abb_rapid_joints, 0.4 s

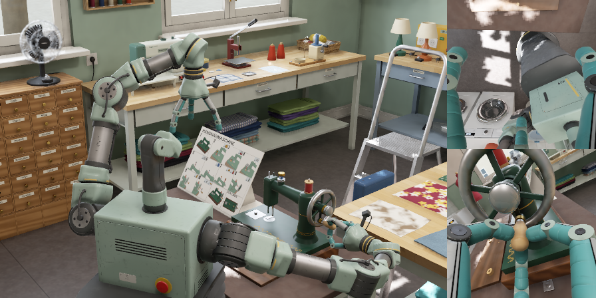R joints 44 64 -50 64 -31 76 -158, 574 -389 166, 53 85 0, 47 -29 -83, 18, tips 0 -19 132, 13 7 132, -14 8 132. L joints 151 7 -107 64 -88 144 -89, 373 26 552, 0 0 -100, 0 -100 0, 142, tips 0 82 147, 71 -41 147, -71 -41 147. Torso joints 305. Base. Camera -1244 -654 1150, 88 32 -36, 34 -94 0
T_ROB_R: MoveAbsJ [43.6,63.8,-50.4,63.8,-30.9,75.6,-157.9], vmax, fine, tool0;
T_ROB_R: g_MoveTo 17.7;
T_ROB_R: Set_thumb [0.0,-18.7,131.6];
T_ROB_R: Set_index [13.1,7.5,131.6];
T_ROB_R: Set_middle [-14.5,8.5,132.1];
T_ROB_L: MoveAbsJ [151.5,7.1,-107.1,63.5,-88.4,143.8,-88.7], vmax, fine, tool0;
T_ROB_L: g_MoveTo 142.1;
T_ROB_L: Set_thumb [0.0,82.0,146.6];
T_ROB_L: Set_index [71.1,-41.0,146.5];
T_ROB_L: Set_middle [-71.1,-41.0,146.5];
Set_torso [305.3];
Set_base [0.0,0.0,0.0];

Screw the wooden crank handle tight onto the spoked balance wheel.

T_ROB_R: MoveAbsJ [48.7,65.4,-59.7,63.9,-25.2,75.1,-125.6], vmax, fine, tool0;
T_ROB_R: g_MoveTo 1.9;
T_ROB_R: Set_thumb [0.0,-15.3,129.8];
T_ROB_R: Set_index [8.2,4.4,129.6];
T_ROB_R: Set_middle [-10.0,5.9,128.8];
T_ROB_L: MoveAbsJ [151.5,7.2,-107.0,63.7,-88.4,143.7,-88.5], vmax, fine, tool0;
